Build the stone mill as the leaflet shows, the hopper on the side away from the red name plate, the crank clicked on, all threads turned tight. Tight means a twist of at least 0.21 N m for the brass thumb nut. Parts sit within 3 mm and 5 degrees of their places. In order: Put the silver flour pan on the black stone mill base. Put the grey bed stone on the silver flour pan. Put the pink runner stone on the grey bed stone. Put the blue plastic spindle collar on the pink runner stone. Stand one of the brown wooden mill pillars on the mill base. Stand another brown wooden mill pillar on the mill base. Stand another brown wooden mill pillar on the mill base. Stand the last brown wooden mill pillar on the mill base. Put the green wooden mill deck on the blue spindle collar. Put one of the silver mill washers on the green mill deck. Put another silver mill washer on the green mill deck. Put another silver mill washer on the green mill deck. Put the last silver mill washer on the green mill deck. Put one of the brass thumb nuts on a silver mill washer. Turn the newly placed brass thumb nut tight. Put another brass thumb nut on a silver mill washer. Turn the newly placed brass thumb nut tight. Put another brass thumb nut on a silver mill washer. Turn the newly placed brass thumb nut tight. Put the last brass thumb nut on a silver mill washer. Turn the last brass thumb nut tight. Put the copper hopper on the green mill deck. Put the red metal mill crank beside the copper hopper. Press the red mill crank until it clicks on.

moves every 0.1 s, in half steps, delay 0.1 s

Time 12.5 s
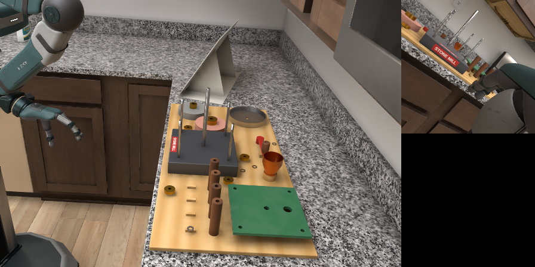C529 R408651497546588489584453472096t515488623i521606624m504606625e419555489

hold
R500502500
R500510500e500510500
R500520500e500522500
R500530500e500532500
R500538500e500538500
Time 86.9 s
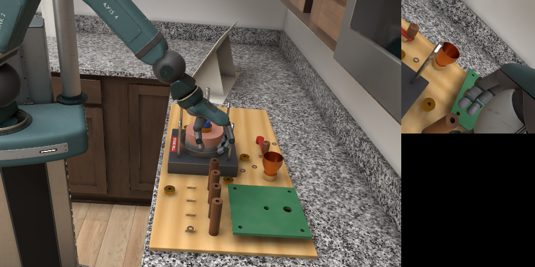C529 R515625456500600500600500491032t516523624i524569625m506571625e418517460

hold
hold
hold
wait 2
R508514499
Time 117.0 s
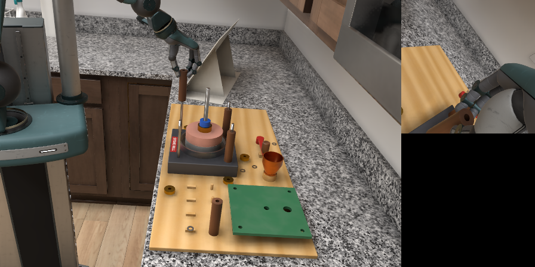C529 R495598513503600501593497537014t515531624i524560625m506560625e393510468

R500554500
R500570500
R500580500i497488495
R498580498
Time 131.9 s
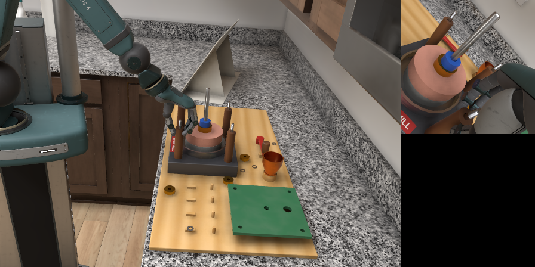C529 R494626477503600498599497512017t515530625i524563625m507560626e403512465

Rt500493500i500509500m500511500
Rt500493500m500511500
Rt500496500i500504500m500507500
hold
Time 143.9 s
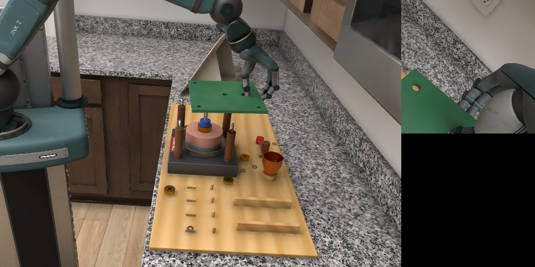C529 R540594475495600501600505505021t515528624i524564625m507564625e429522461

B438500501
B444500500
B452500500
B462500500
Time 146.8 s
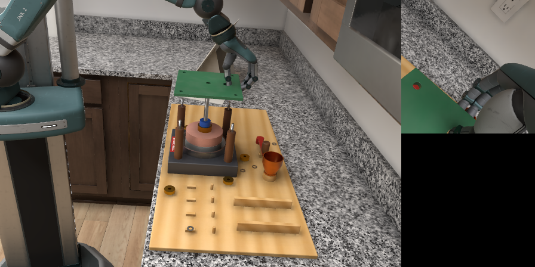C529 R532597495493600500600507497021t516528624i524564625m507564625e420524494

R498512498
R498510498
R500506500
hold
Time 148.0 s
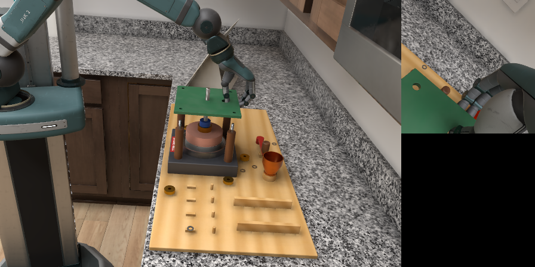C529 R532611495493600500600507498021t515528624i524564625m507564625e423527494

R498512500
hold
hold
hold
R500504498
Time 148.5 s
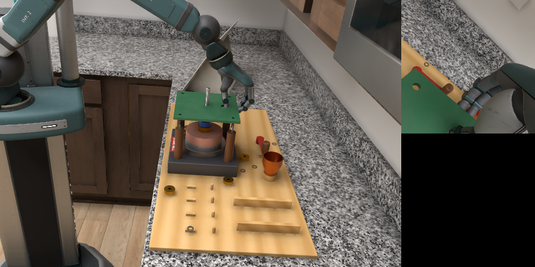C529 R532614495493600500600507498021t515528624i524564625m507564625e424527494

R500510500
R500514500
R498512500
R498510498
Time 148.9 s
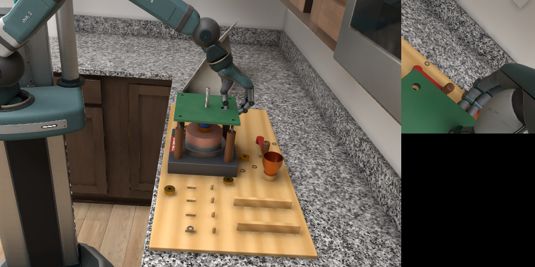C529 R532616495493600500600507498021t515528624i524564625m507564625e425528494

R498508500
R500504500
hold
hold
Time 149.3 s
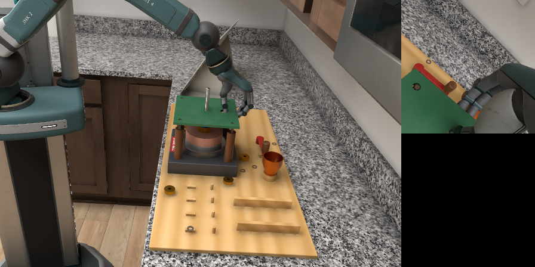C529 R532618495493600500600507498021t515528624i524564625m507564625e426528494

hold
R499504496501502504500
R501510494501502506500
R502508498
R502504502501500504500
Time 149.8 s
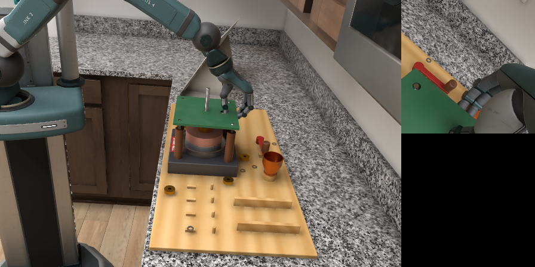C529 R532619495491600501600509497021t516528624i524564625m507564625e427529493

hold
R500500502
R498500502
R496500501
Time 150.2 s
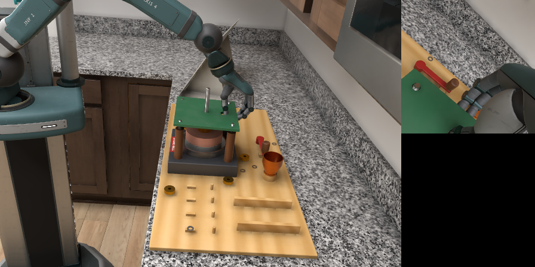C529 R532620495490599501599510497021t515528624i524564625m507564625e428530493

R496500499
R497500496
R499500496
R502502498
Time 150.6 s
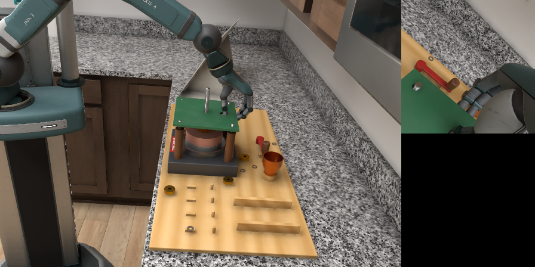C529 R532620495490599501599510497021t515528624i524564625m507564625e427530493

hold
R500500500
R500500502
hold
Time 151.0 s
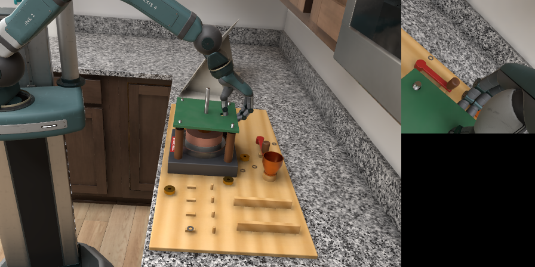C529 R532621495490599501599510497021t515528624i524564625m507564625e428530493

R498500500
hold
R498502498
R500502498500500500500
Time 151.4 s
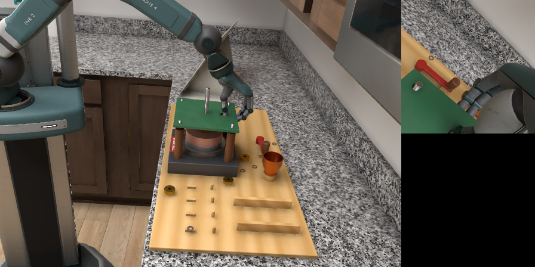C529 R532621495490599501599510497021t515528624i524564625m507564625e428530493

R500504498500500498500
R498506500499500496500
R498504500499500496500t503534486m498485495
R498502500
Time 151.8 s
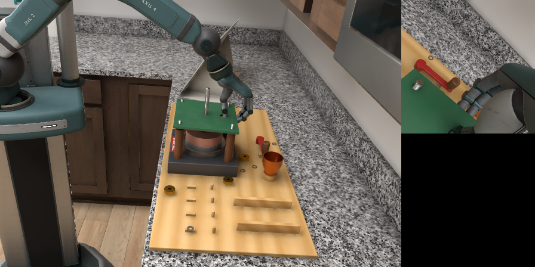C529 R532622495492600501600508497021t515528624i524564625m507564625e428530493

R500500500
hold
hold
hold
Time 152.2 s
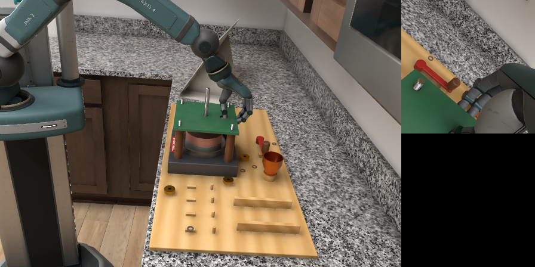C529 R532623495493600501600507497021t515528624i524564625m505564626e427530493

R500500498500500500500t502518495i499493498m500492497
Rt499500500i500499500m500499500
R498500500t500498500i500502500m500502500
Rt500497500i500504500m500504500
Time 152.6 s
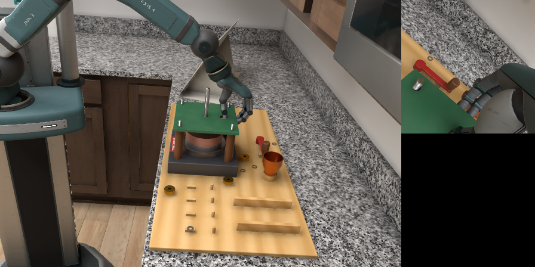C529 R532623495493600501600507497023t515527625i524564625m506564626e427530493

Rt500494499i500509500m500509499
R500500500t501494499i500509500
Rt501497500i500504501m501504500
hold
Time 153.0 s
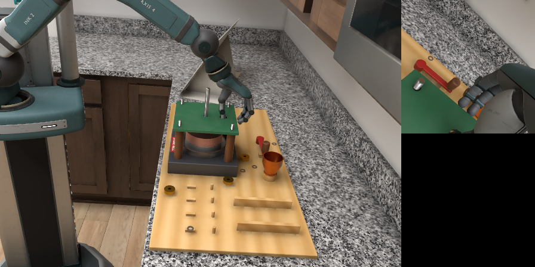C529 R532623495493600501600507497036t514521624i524572625m506572625e427530493

Rt500501500
Rt500501500
R500496500
R500488500
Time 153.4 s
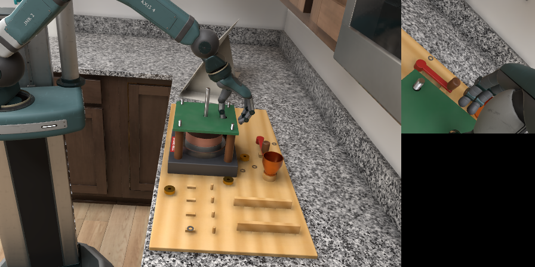C529 R532623495493600501600507497037t515521624i524572626m506573626e427530493

R500482500
R498482500
R500488498
hold
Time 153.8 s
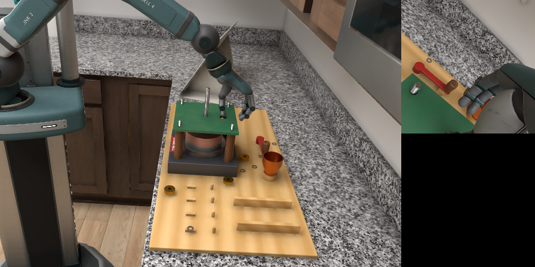C529 R532620495493600501600507497037t515521624i524572626m507573626e426529493

R500500500
hold
hold
Rt500495500i497493501m497491501
Ri497484496m498484494
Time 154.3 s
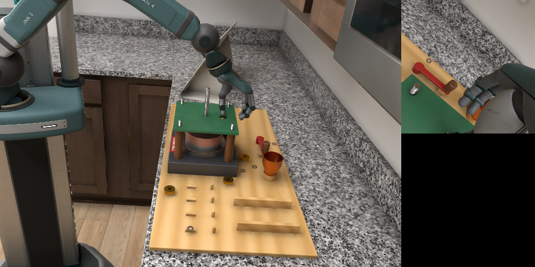C529 R532619495493600501600507497037t515521624i524572626m506572626e426529493

Ri498484496m499484494
Ri499484494m501485492
Ri499485493m500486491
Ri499485492m500487491
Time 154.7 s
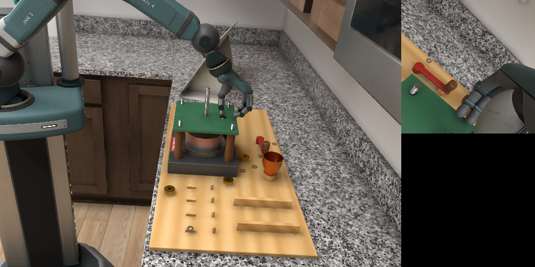C529 R532619495493600501600507497024t515516624i522555622m505555620e426529493

Ri498486491m500487490
Ri498489491m501489489
Ri499492493m500489489
Ri500495494m501490488
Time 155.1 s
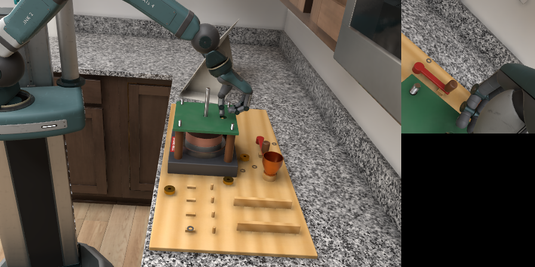C529 R532619495493600501600507497005t515516624i519536610m505537605e426529493

Ri500497495m500492488
Ri500498495m500494489
R500498500i499498495m500497491
R505490503498496500500i500499495m500499493
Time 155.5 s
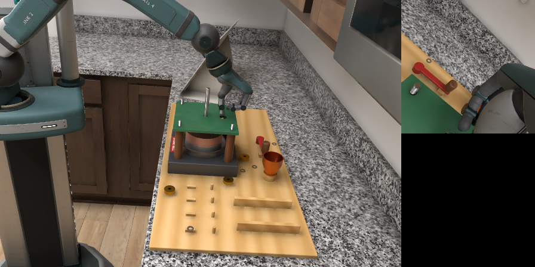C529 R532619495493600501600507497000t515516624i519531603m505527591e426529493

R512480510496490501500i500499495m500500494
R523480521490482500500i500499495m500501495
R537486529486474498500i500499495m500501495
R544492534483468496500i500499495m500502495
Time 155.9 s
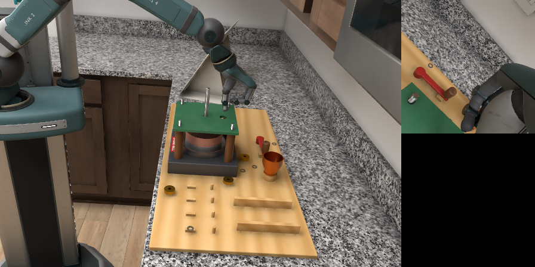C529 R536616498493600495600507506000t515516624i519530597m505527583e427530494

R544498536483466496500i500500495m500502495
R544500538483466495500i500500495m500502496
R544502540483466493500i500500495m500502496
R546504539482466491500i500500495m500502496
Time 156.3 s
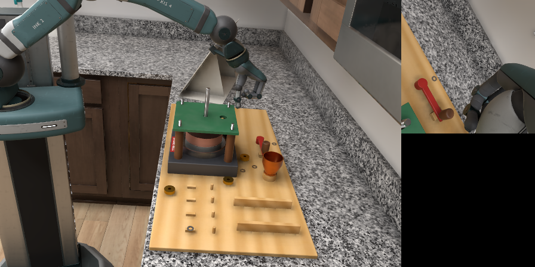C529 R546615504499598481595507529000t515516624i519529590m505529577e434536497

R546504539482468491500i500500495m500503496
R548504539482468489500i500501495m500503496
R549506541482468487500i500501495m500503496
R551506543481468485500i500501496m500503496
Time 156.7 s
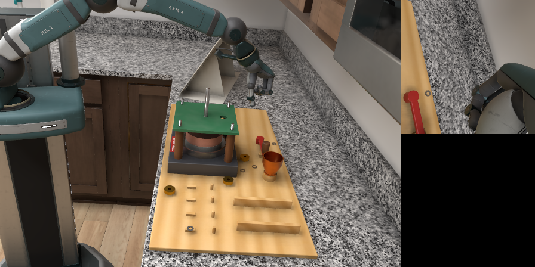C529 R556616512511595470586506551001t515516624i519530583m505533572e440544501

R553508544483470484500i500501495m500503496
R558514548483472482500i500502495m500503496
R560526548483472480500i500502496m500503497
R558552546485476480500i500502496m500504497
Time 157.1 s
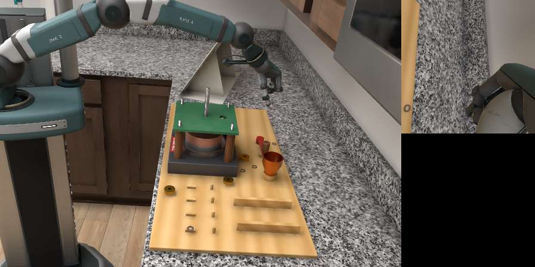C529 R569619521529588462574505567004t515516624i519532577m505537567e447555506

R548578539487480484500i500502496
R530596524492488489500i500502496
R514602512497494494500i501502496
R503592506i501502496
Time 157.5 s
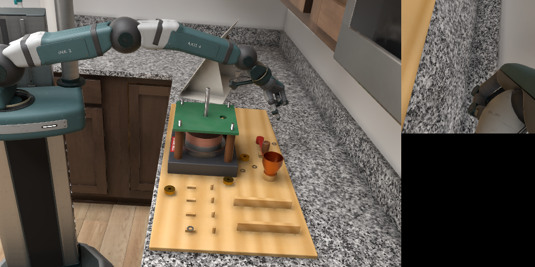C529 R577632527541582460566504575006t515516624i519534573m505540564e453572509

R500576502i501503496
R500550500500500498500i500503497
R498532500i500503497
R498514500i500503497
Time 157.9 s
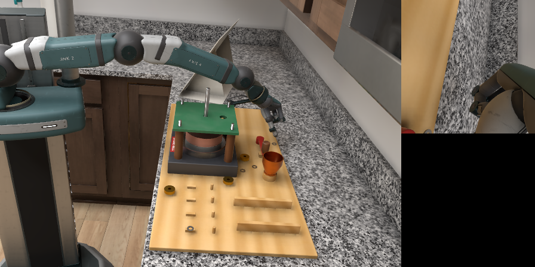C529 R578649528543581460565503576008t515516624i520538567m505540564e455581510

Ri500503497
hold
hold
R500510500
R502520500i501501499
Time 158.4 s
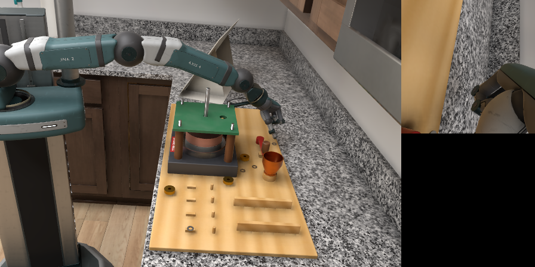C529 R578650528543581460565503576010t515516624i520541564m505540564e455582510

R502524500
R502520500
R500518500
R500514502
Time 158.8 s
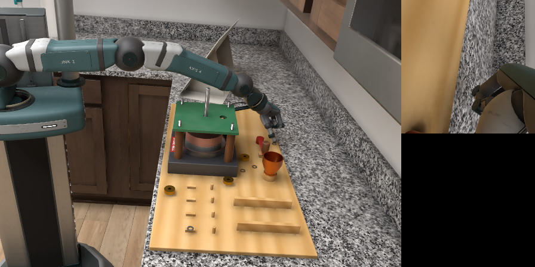C529 R578655528543581460565503576010t515516624i521542563m505540564e456586510

hold
R498508500500500502500t504501499
Rt503500499
hold
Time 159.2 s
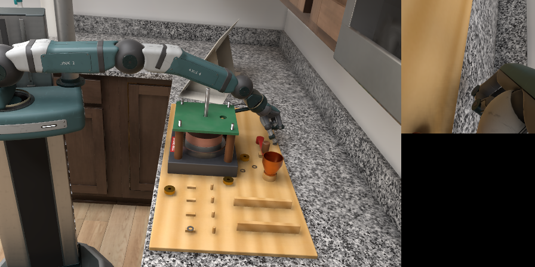C529 R579656528543581460565504576010t512516624i521542563m505540564e456588510

R499506504t503499500
R495504509
R490502514500498500500
R487502518
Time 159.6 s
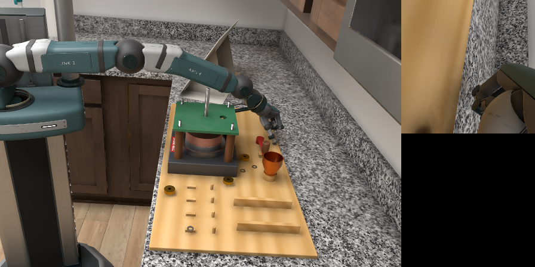C529 R578656528543581460565504576011t511515623i521542563m505540564e456587510

R485502522500498500500
R483502523500498500500
R482504525500496500500
R482502525
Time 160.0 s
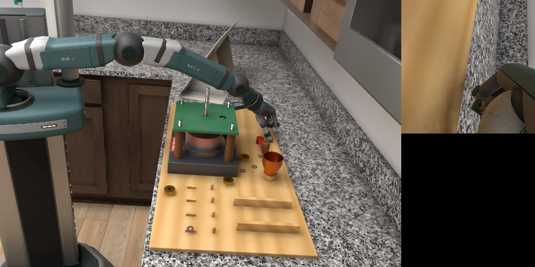C529 R576656532544581460563504577012t512514623i521542563m505540564e455582512

R482502525502498500500t504500499
R484502525500498500500
R484504525500496500500
R484504525
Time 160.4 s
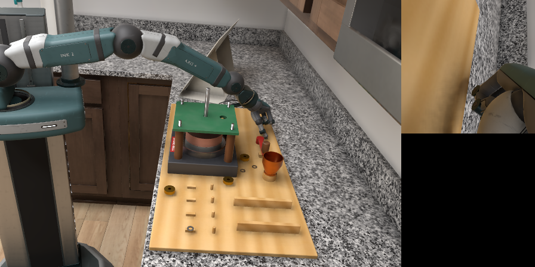C529 R572656538545581462561504579012t513514622i521542563m505540564e454578514

R483502523500496500500t504502500
R485502521
R486502516t504502500
R492494511t504502500
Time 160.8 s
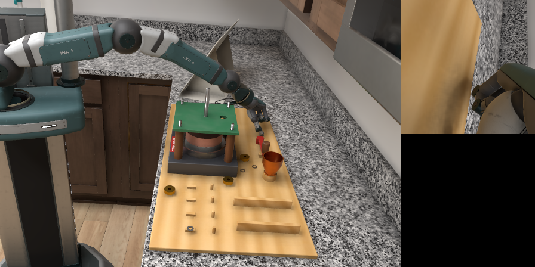C529 R569656542546581463559504581012t513515622i521542563m505540564e452575516

R497484505
R500472502500500500500t503501500
R500464500t499501500
R498472500t496501499
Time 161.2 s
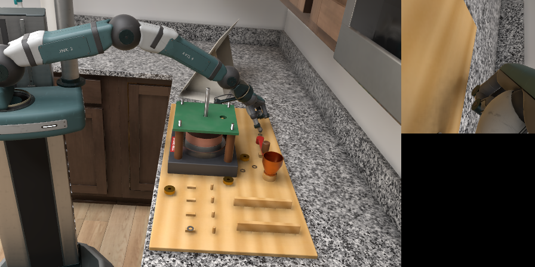C529 R568652543546581463559504581010t517516622i521542563m505540564e452572516

hold
Rt497501500
Rt498501500
Rt500500501i500499501
Rt500497501i499494512
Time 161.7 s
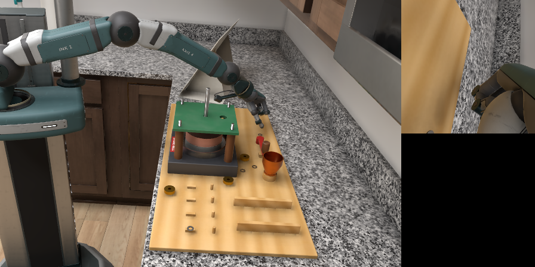C529 R568650543546581463559504581009t513517621i521542563m505540564e451570516

Rt501489503i500500540m500501503
Rt502480503i498530559m501502507
Rt503476501i496564548m501501507
Rt502482499i495562521
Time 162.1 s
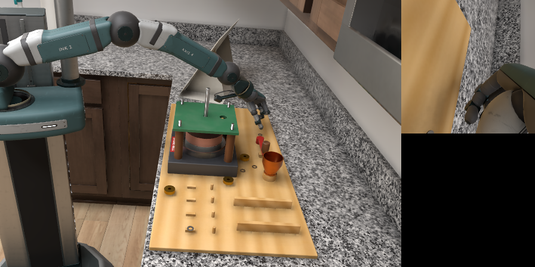C529 R568650543546581463559504581019t514507624i521541604m506541567e451570516

Rt500489498m500502504
Ri498514497m500502503
Ri499505498
hold
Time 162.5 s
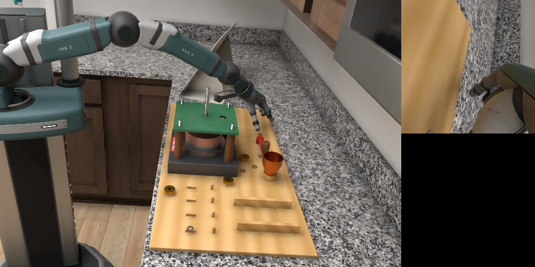C529 R568650543546581463559504581070t515488623i516603625m506543573e451570516

R500498500t500505501i499494501
R500494498503504504500t501512501i500488500
R497488496505508507500t500514501
R495476493510514511500t500512498
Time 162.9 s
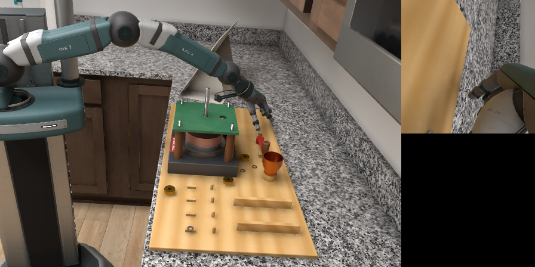C529 R568649543545582463559504580062t515493624i515596627m506544574e451570516

R493468491514520514500t500511492i500492488
R492464489517524518500t501513483i501489482
R492464487519526517500t501510485i501490484
R494466487519526515500t500511489i501491492
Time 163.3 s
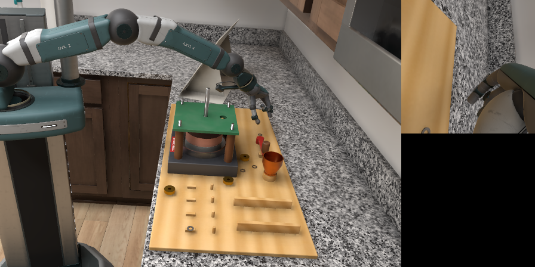C529 R566644541532589467569503573037t516510617i516581616m506544574e451568515

R494466489518526513500t500511496i501490498
R492470489518528513500t501510499i501488500
R492472487520530513500t500504500i500499500
R492478487520530511500t501505498i501495497m500500498
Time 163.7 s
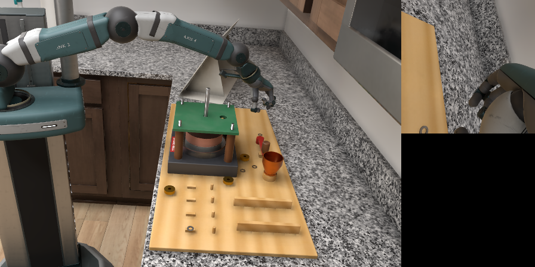C529 R564637539516595475581501558018t517523607i517569608m506544574e450566513

R494482487520528509500t500504500i500497500m500500501
R494486489519528507500t500499499i501493499m500500499
R492492489519528507500t500506497i502488496m500500497
R490506489519528505500t500501500i500499500m500500501
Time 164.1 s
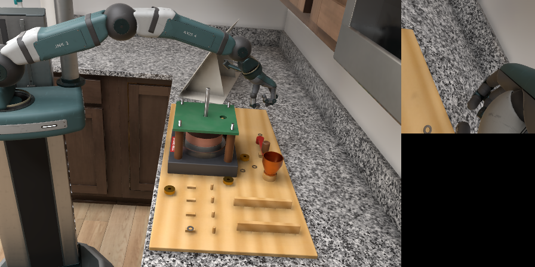C529 R563633537505599486592501539011t517528606i518564607m506543574e450564511

R492522489517526505500t501507499i501496499m500500499
R495548491513520504500t501499502i499506503m500500502
R497570492508514501500m500500501
R497576496i499505502
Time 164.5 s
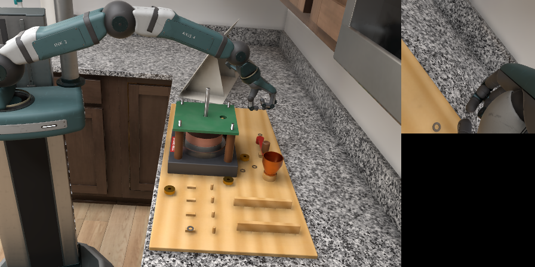C529 R561638535500600498598501522005t518532605i519560606m506543573e450563510

R498566498502502500500
R500544500
R500526500
R500512500
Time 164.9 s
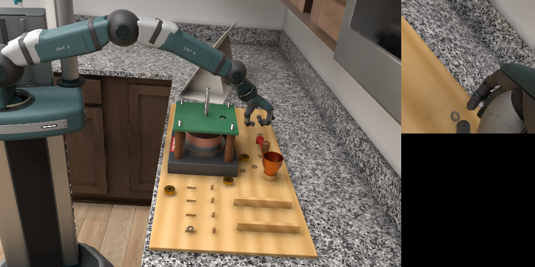C529 R561652535500600500598500519009t518529606i518565608m506543574e452568510

hold
hold
hold
R506506499
